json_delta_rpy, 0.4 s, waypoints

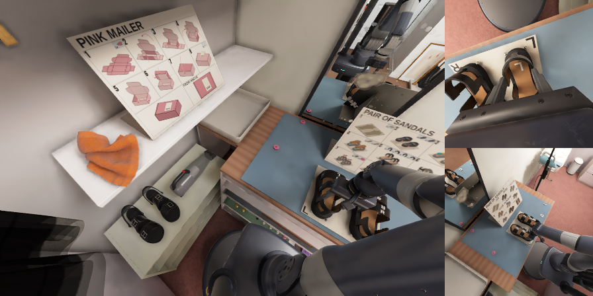R 396 -61 120, 1 0 -100, 1 100 0, 55. Base. Camera 1 196 707, 49 34 -81, 58 -82 0

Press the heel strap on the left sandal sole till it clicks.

{"arm": {"position": {"x": -1.2, "y": 1.6, "z": -22.0}, "rotation": {"roll": 0.4, "pitch": 0.5, "yaw": 0.5}}, "base": {"forward": 0.0, "left": -0.2, "turn_left": 0.0}}
